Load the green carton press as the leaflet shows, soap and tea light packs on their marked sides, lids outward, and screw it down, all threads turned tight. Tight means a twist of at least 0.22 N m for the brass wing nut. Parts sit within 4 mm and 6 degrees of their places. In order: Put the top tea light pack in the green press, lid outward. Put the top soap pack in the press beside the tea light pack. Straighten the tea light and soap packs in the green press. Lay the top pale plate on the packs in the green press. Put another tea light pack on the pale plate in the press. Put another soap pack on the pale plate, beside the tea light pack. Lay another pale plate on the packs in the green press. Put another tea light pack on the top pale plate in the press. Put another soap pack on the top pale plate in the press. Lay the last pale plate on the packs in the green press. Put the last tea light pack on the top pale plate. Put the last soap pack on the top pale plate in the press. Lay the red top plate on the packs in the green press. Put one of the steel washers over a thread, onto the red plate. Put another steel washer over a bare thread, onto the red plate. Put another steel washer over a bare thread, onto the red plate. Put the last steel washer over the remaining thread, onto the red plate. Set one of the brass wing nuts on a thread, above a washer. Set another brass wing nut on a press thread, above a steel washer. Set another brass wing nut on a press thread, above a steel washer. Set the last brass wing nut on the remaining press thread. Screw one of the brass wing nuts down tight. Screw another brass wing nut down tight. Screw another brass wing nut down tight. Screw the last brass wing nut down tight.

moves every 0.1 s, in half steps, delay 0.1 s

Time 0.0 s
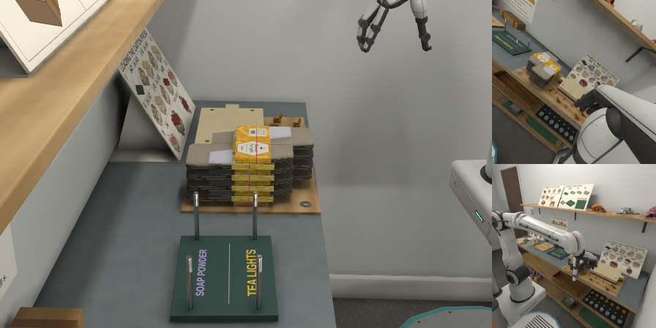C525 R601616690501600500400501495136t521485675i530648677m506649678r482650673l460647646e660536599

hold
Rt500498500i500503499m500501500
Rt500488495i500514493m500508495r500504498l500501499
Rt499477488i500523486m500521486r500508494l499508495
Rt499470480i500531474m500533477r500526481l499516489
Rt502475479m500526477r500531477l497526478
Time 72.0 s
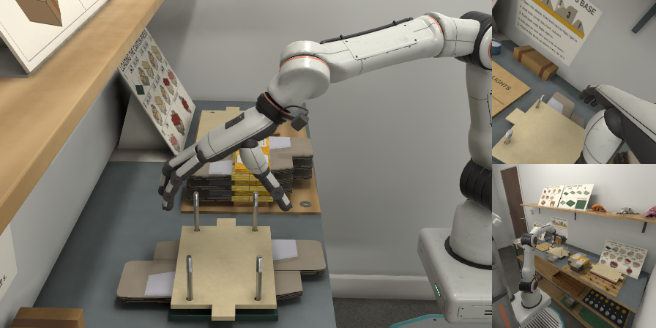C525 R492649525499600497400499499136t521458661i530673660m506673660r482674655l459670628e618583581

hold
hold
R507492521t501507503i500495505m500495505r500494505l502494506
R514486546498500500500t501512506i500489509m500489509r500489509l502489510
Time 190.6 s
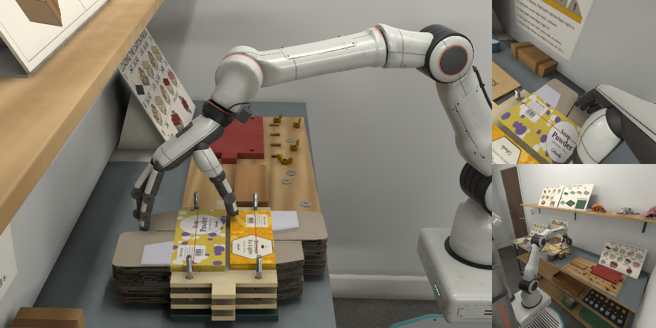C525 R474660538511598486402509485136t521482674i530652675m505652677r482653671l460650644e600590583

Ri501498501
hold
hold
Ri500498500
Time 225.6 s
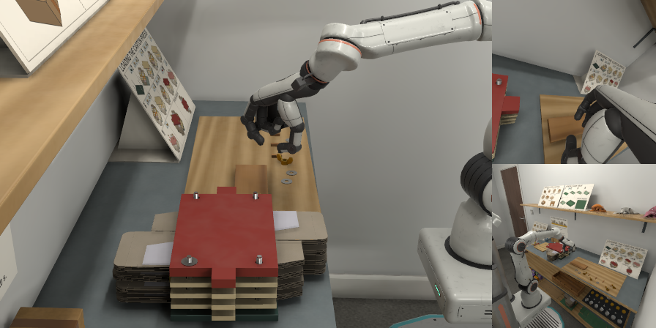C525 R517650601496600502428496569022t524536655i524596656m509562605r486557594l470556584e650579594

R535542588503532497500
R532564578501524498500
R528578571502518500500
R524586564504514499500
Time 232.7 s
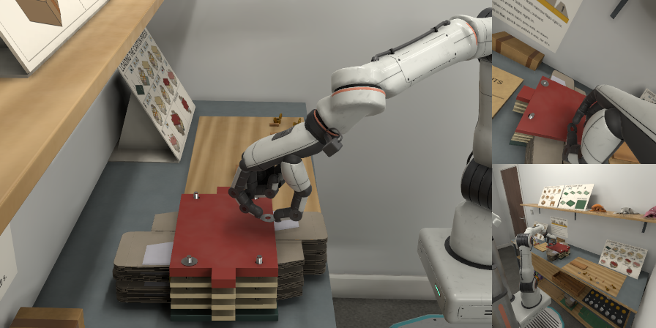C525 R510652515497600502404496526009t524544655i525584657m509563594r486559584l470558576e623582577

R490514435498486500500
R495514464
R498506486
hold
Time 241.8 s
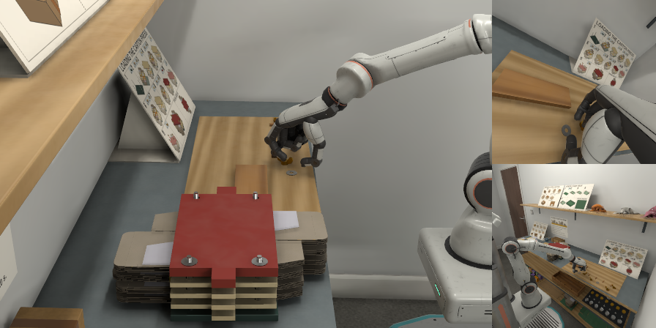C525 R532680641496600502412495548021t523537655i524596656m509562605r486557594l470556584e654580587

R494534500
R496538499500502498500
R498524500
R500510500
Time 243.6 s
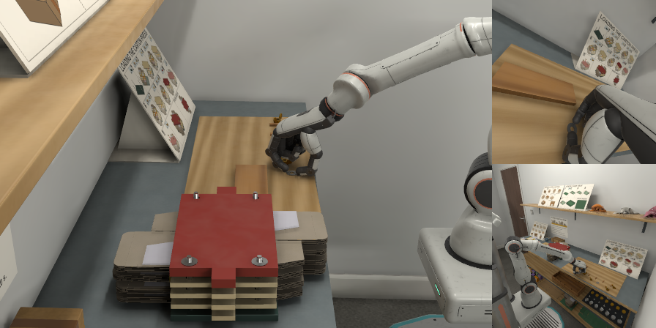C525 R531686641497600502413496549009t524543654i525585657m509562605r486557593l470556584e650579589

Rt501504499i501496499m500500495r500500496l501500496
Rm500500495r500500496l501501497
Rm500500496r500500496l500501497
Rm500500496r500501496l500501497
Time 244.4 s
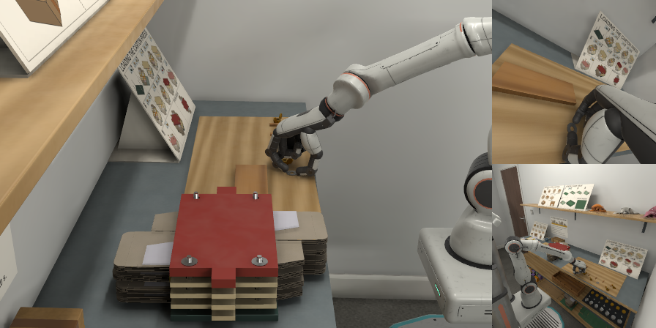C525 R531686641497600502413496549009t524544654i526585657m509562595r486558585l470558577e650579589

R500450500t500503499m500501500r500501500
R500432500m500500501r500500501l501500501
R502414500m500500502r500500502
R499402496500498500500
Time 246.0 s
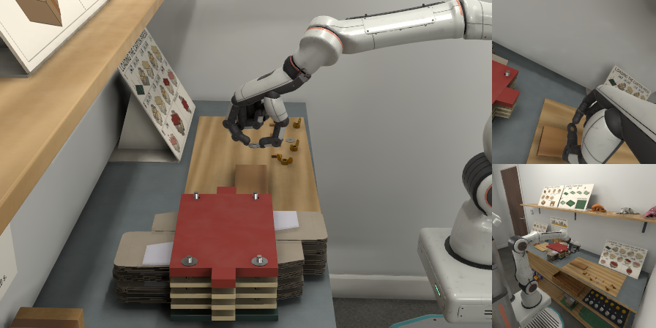C525 R503652599497600502406496533009t524543655i526585657m509563594r486559584l469558576e640579593

R441500414499488502500
R444500417499490502500
R444498417497490503500
R443498415497488503500
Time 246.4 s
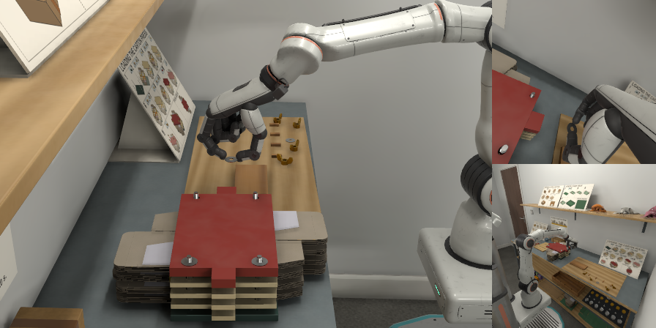C525 R490652581497600502403497526009t524543655i526585657m509563594r486559584l469558576e626580591

R444498417499488502500
R453504429499492502500
R464514449499494502500
R481514476
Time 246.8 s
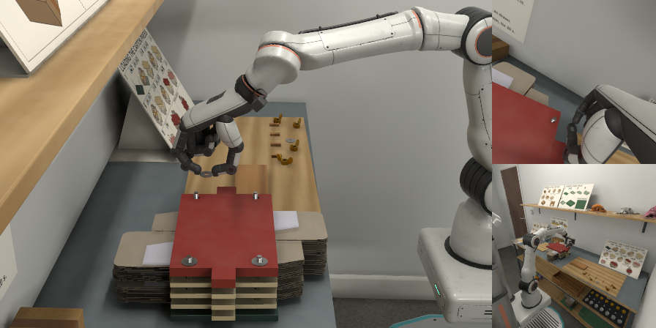C525 R479653564497600502402497519009t524543655i526585657m509563594r486559584l469558576e614583586

R494506491
hold
R503498503t501503499m500500501l501500500
R503498503498500500500l501500501
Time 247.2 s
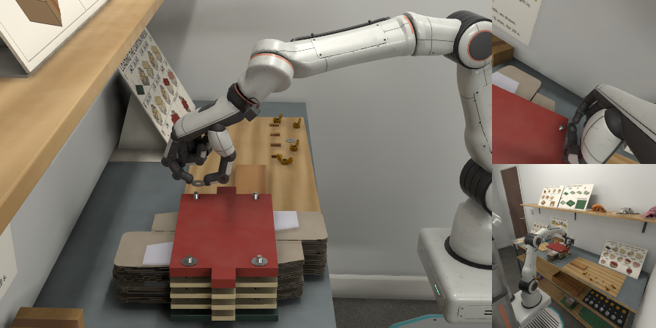C525 R477654561496600501402496518009t524543655i526585657m509563594r486559584l469558576e613584586

Rm500500502r500500501
hold
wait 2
R503496503
hold
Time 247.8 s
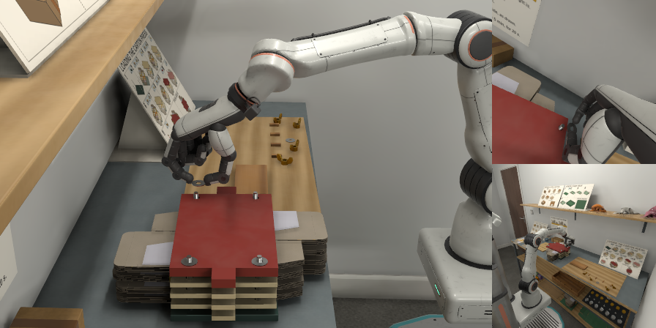C525 R477654561496600501402496518009t525543655i526585657m509562596r486559585l470558577e613583586

hold
hold
R501500487
R498504476
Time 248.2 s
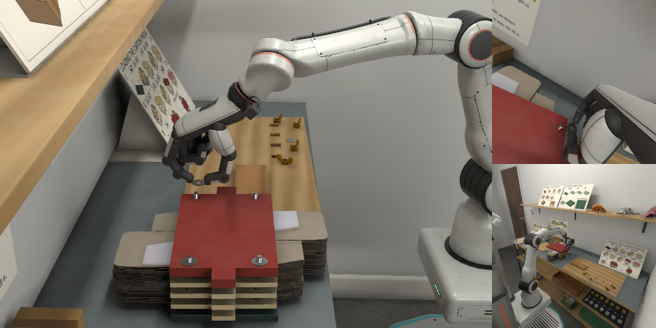C525 R477654560496600501402496518009t525543655i526585657m509562596r486559585l470558577e613584586

R498506476
R498506484
R500506492
R501506498
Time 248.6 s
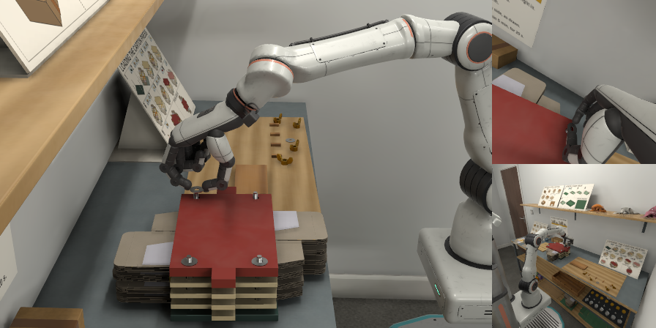C525 R476656556496600501402496518009t525543655i526585657m509562596r486559585l470558577e612584584

R502506501
R502508501
R502510501
R502512501
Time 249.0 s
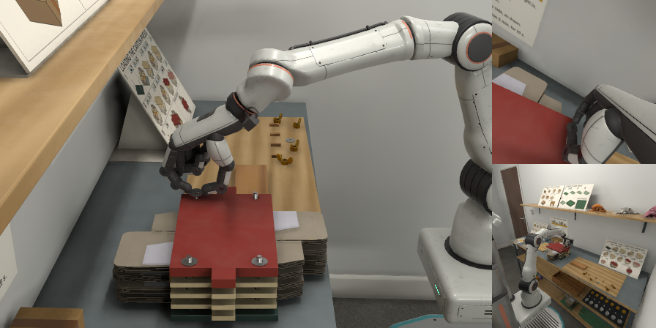C525 R476658556496600501402496518008t525544654i526584656m509562596r486559585l470558577e611584584

R502512501
Ri500497499
hold
hold
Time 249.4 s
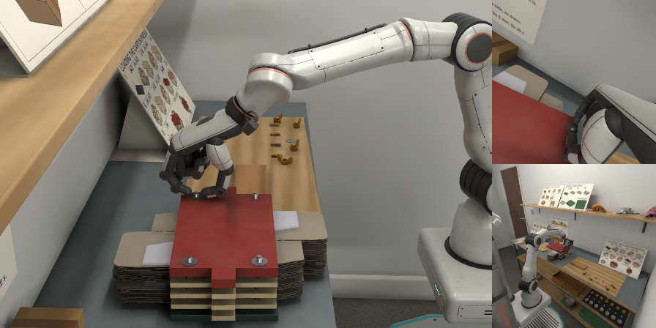C525 R476659556496600501402496518007t525545654i525584657m509562596r486559585l470558577e611584584

Rt500501500i500499500
Rt500499500i501500500
Ri500501500
Rt500498500i500502500
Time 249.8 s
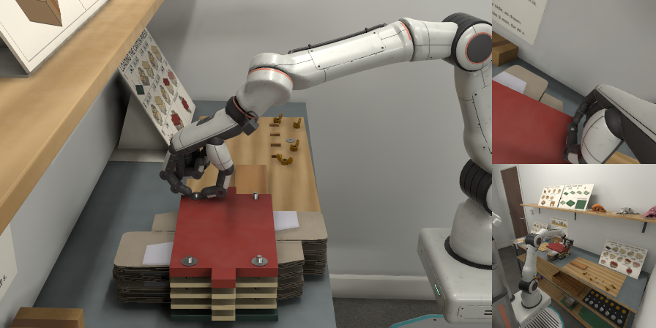C525 R476659556496600501402496518008t525544654i526584657m509562596r486559585l470558577e611584584

Rt500497500i499503500
Rt500497500i500504500
Rt499492500i499510499m500499504r500500503l500499502
Rt499494500m500499507r500498505
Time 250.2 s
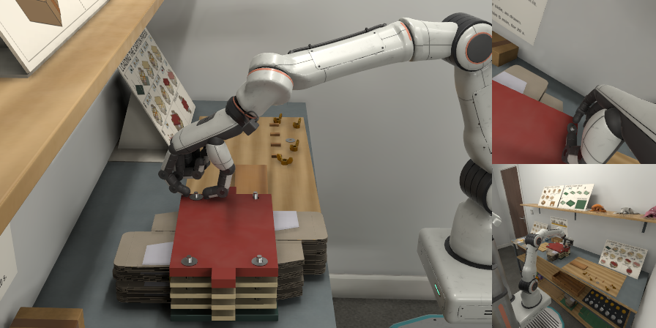C525 R476659556496600501402496518015t525540654i525590657m509562597r486559586l469557578e611584584

Rt500497500i499506500m499500507r500497505l500499502
Rr500498504l500500502
R502488501t500501500m500500502r500500503l500500502
R502474501m500500502l501500502
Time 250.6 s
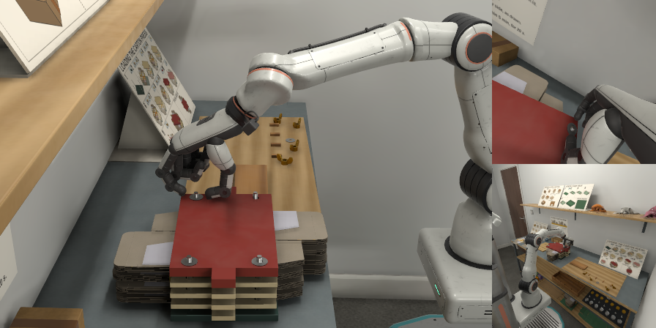C525 R476659556496600501402496518021t524537654i524596656m509562604r486556592l469556581e611584584

R502464501r500501502l501500502
R502464501l501500502
R502474501l500500502
R502488501l500499502
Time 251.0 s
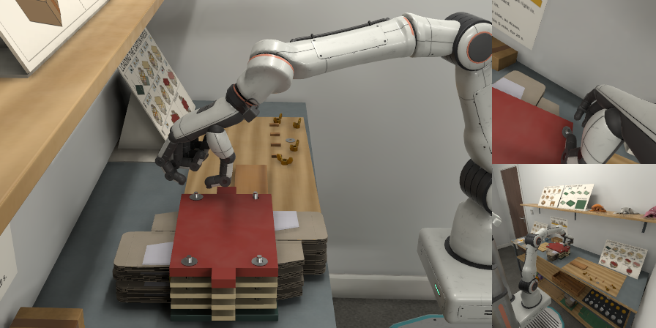C525 R476652556496600501402496518021t524537654i524596656m509562606r486557594l470556583e612584584

hold
hold
R509488520
R519480543500498500500
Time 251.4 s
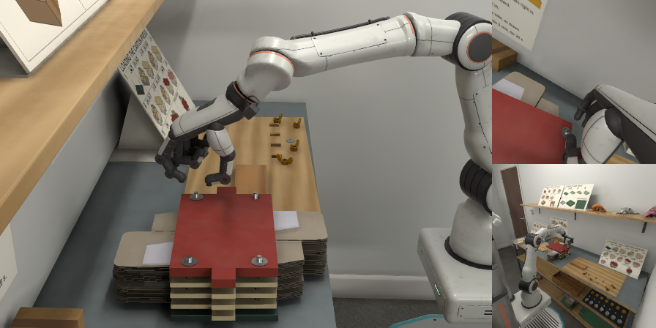C525 R477651558496600501402496518021t524537654i524596656m509562606r486557594l470555585e613584585

R530482571500496500500
R540494591500496500500
R544498598498496500500
R544498600500496500500
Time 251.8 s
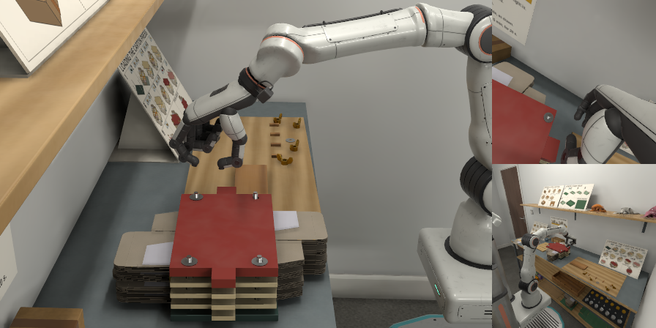C525 R483649573496600501401496515021t524537654i524596656m509562606r486557594l470555585e620581589

R542498601500496500500
R542498599500496500500
R542498599502496500500
R542498599501496498500
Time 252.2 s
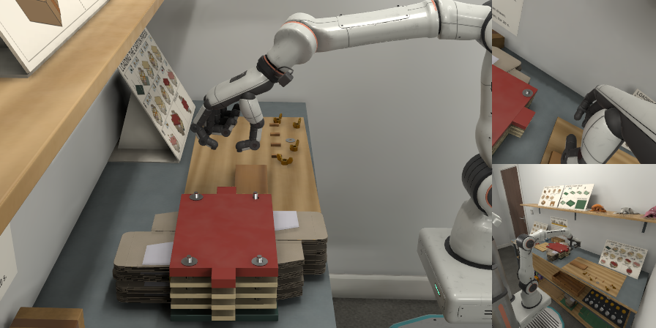C525 R492649595495600500401495512021t524537654i524596656m509562606r486557594l470555585e631579593

R541498597501496498500
R542500599502496500500
R544500600502496500500
R544498598
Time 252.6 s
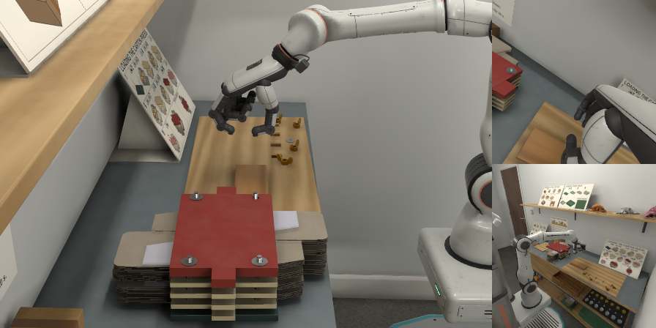C525 R501649617495600500400495508021t524537654i524596657m509562606r486557594l470555585e638579594

R541498597501496498500
R539500597501496498500
R539500597502496500500
R542498599502496500500
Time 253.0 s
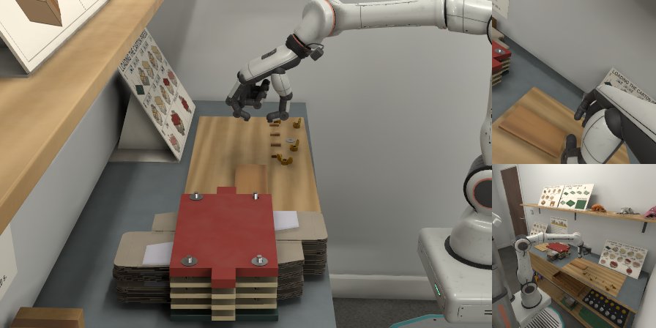C525 R510649639495600500400495505021t524537654i524596657m509562606r486557594l470555585e639579594

R541498597501496498500
R542500601501496498500
R541506595500496498500
R541512597
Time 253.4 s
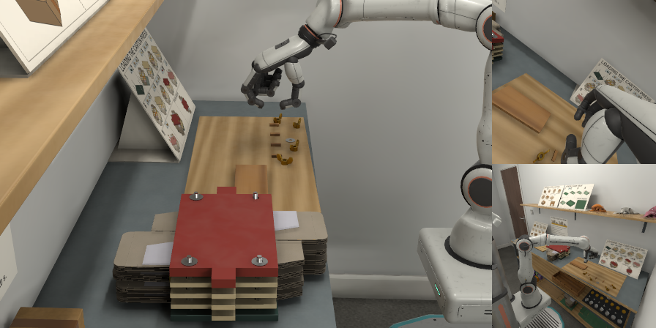C525 R520650663495600499400495501021t524537654i524596657m509562606r486557594l470555585e634579600

R538528592502498500500
R536546586502496500500
R533566574
R527578565
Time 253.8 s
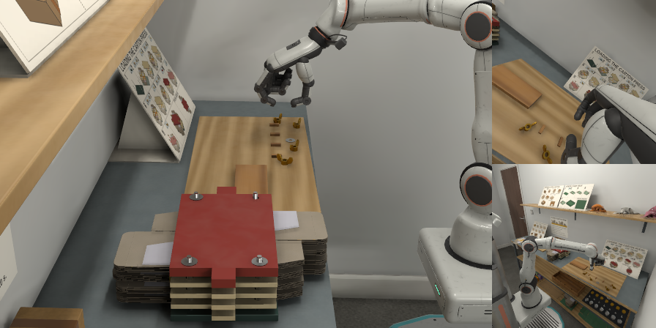C525 R528659682495600499400495499021t524537654i524596657m509562606r486557594l470555585e629581609

R523584558502500500500
R524582554
R519564541502500500500
R513544528
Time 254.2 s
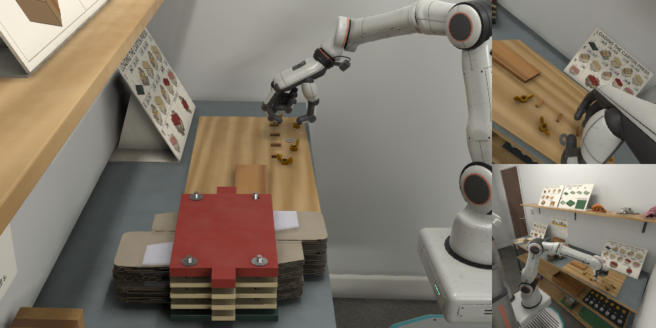C525 R533677694496600499400496498021t524537654i524596657m509562606r486557594l470555585e625584618

R508522515
hold
hold
hold
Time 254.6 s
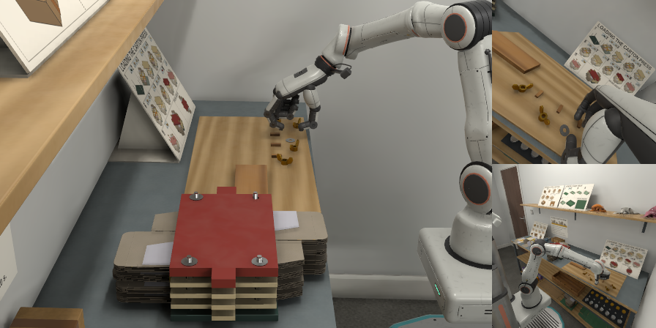C525 R534680696496600499400496498021t524537654i524596657m509562606r486557594l470555585e624585620

hold
hold
R499498496
hold
hold
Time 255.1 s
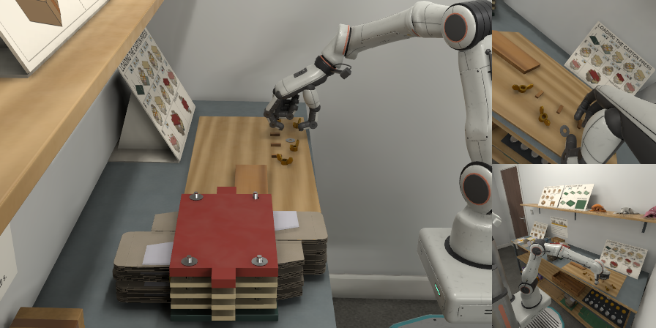C525 R534679695496600500400496498021t524537654i524596657m509562606r486557594l470555585e624584619

R501498498
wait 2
R499520494
R498538490
R500540492
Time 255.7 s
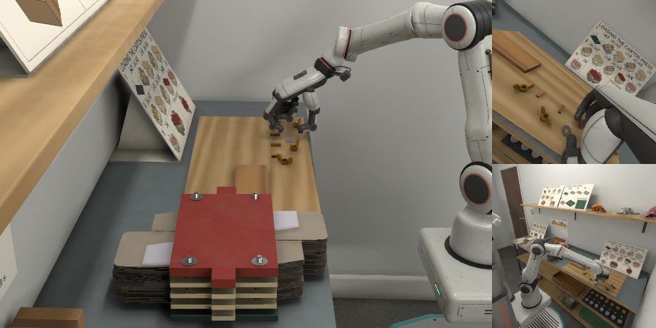C525 R533684694496600500400496498021t524537654i524596657m509562606r486557594l470555585e624585620

R501526496
R501512498
hold
Rt500499501
hold
Rt500502501i500497500
Rt500504501i500495500
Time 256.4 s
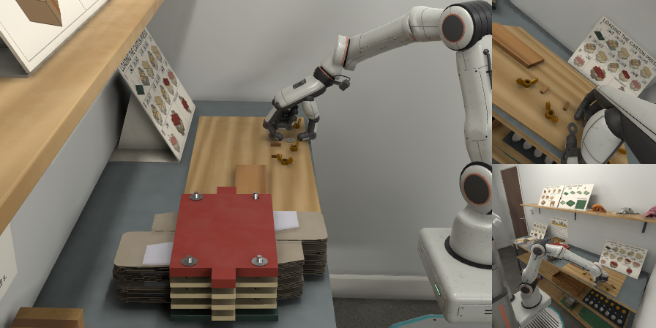C525 R534687694496600500400496498021t524537654i524596656m509562606r486557594l470555585e623585620

Ri500495500
R500504498t500504501i500495500
Ri500495500
Ri501495500
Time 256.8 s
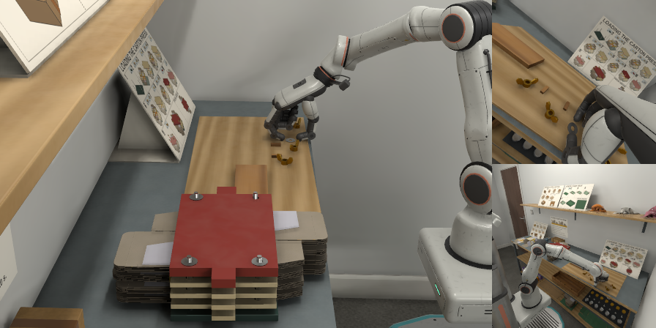C525 R534687694496600500400496498015t524540654i524591657m509562605r486557594l470555585e623585620

Rt501503500i501495500
Ri501495500
Rt500503500i500495500
Rt500504500i500495500
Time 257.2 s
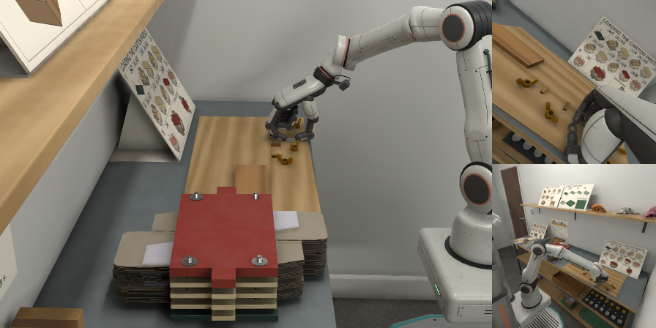C525 R533687694496600500400496498009t524544654i526585657m509562605r486557594l470555585e623585620

Rt500501500i500499499r500500499
Rt501502499i501497498m500500496r500500496l501501497
Rl501501496
Rt500503499i500496498m500500495r500500496
Ri500496499m500500495r500500496l500500497
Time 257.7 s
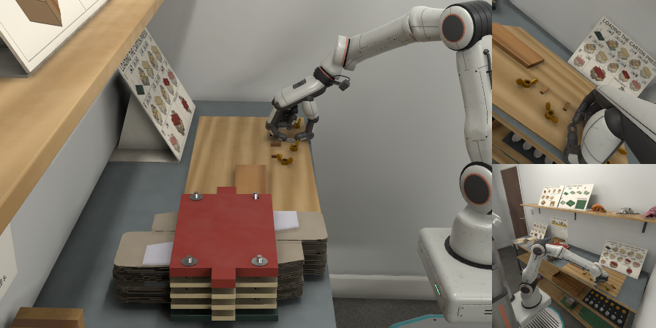C525 R533687694496600500400496498008t524544654i526585657m509562602r486557590l470556581e623585620

Rr500500496l500501497
Rm500500496r500501496l500501497
R502502500
R502494500m500501497r499502498l500500498
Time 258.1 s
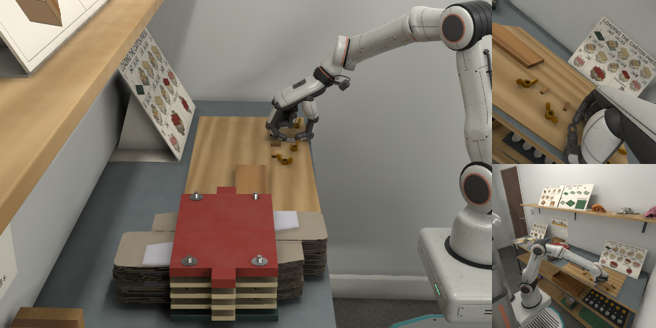C525 R533687694496600500400496498009t524543654i525585657m509562597r486557586l470557578e623585620

R502482500
R500458500
R500438500
R501416498
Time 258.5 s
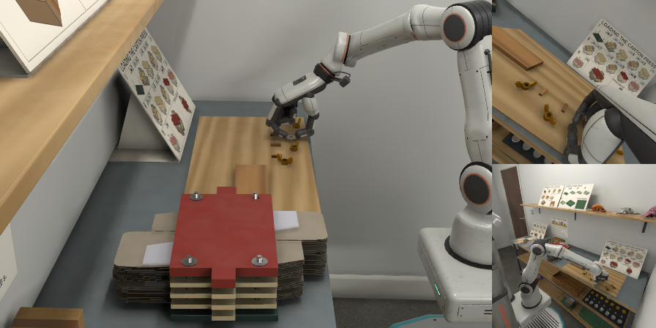C525 R533681694496600500400496498009t524543654i525584657m509563594r486559584l469557576e625584618

R501402496
R499394490
R496402476
R488426445
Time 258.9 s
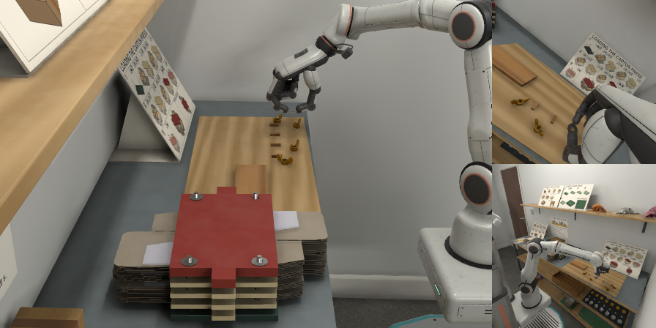C525 R533663693495600500400495498009t524543654i525584657m509563594r486559584l469557576e627582614

R483452416
R481480400
R480492396
R479498394
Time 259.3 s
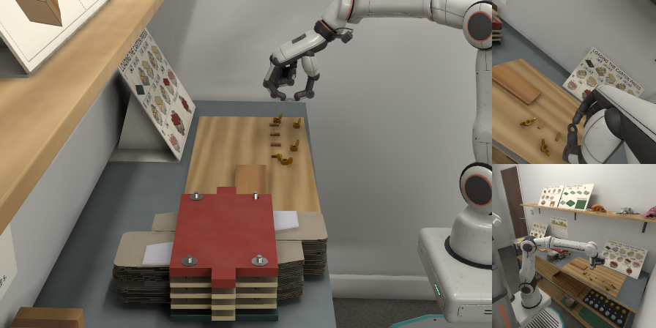C525 R529651674496600500400496498009t524543654i525584657m509563594r486559584l469557576e634579601

R480500396
R479500394
R479498394
R480498398
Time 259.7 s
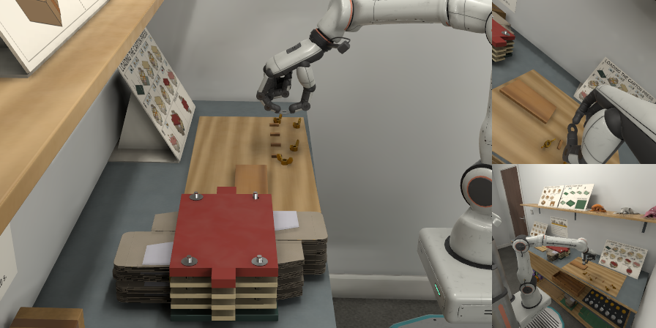C525 R524651651496600501400496498009t524543654i525584657m509563594r486559584l469557576e643579592

R480500396
R480500396
R480498398
R480498396
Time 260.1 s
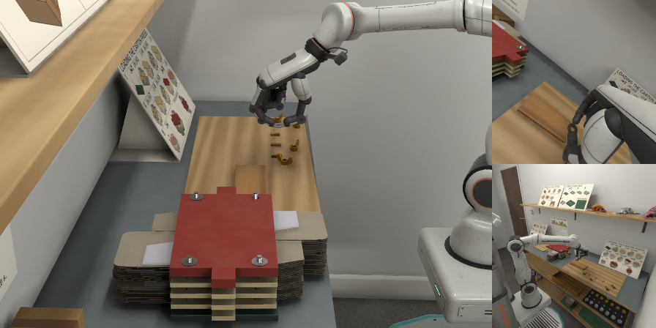C525 R520651631496600501400496498009t524543654i525584657m509563594r486559584l469557576e648579590

R480498398
R480498398
R480498396
R480500398
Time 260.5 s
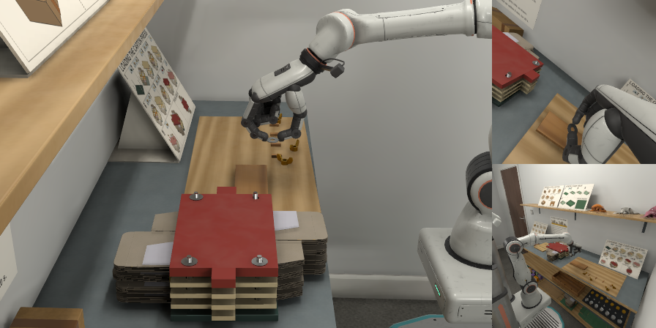C525 R515651605496600501400496498009t524543654i525584657m509563594r486559584l469557576e652579591

R480500398
R480498398
R480498396
R479500400496500499500
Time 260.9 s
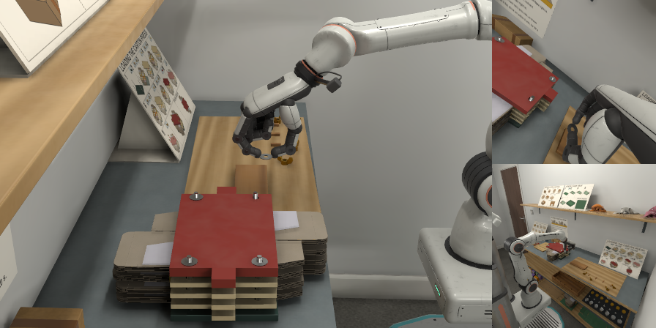C525 R511651585496600501400496498009t524543654i525584657m509563594r486559584l469557576e650579593

R479502402
R486508427
R492514452
R497512478
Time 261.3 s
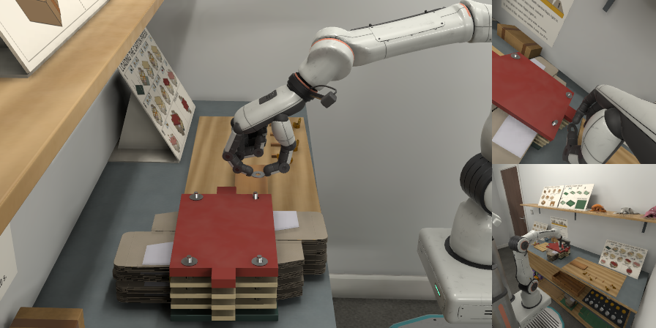C525 R506653563496600501400496498009t524543654i525584657m509563594r486559584l469557576e642579593

hold
hold
hold
hold
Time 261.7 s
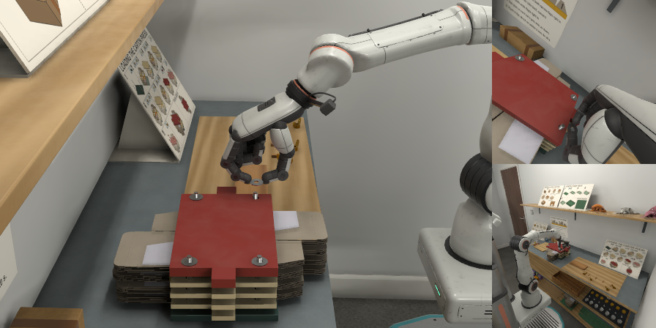C525 R506654562496600500400496498009t524543654i525584657m509563594r486559584l469557576e642579593

hold
R501500504
R501500506
hold
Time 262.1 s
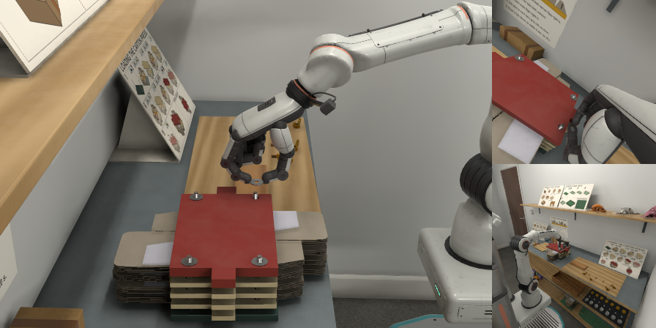C525 R506654562496600500400496498009t524543654i525584657m509563594r486559584l469557576e642579593

hold
hold
R500502485
R499504471
R499508471
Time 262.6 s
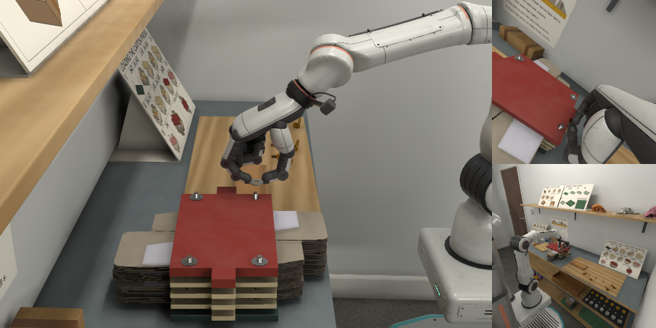C525 R506654560496600500400496498009t524543654i525584657m509563594r486559584l469557576e641579593

R499508482
R499508490
R501506498
R502508501
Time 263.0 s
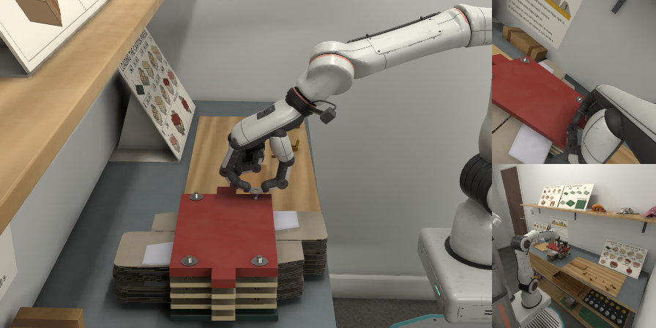C525 R506656556496600500400496498009t524543654i525584657m509563594r486559584l469557576e639579592

R500508502
R500512502
R500512502
hold
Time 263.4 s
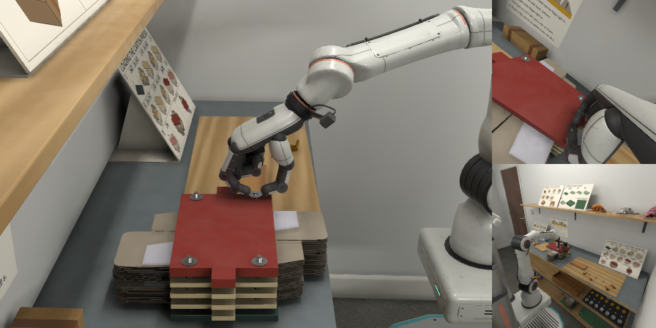C525 R506659556496600500400496498009t524543654i525584657m509563594r486559584l469557576e639579592

hold
R502498501
hold
hold
Rt500501500i500499500
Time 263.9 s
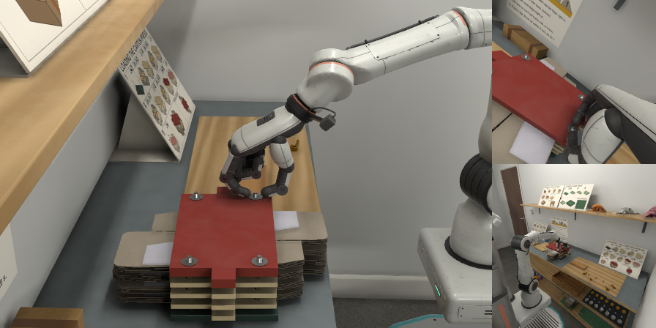C525 R506659556496600500400496498009t524543654i525584657m509563594r486559584l469557576e639579592

Rt500499500i500501500
Rt500498500
Rt500497500i500503500
Rt500494500i499509500m500499504r500500503l500499502
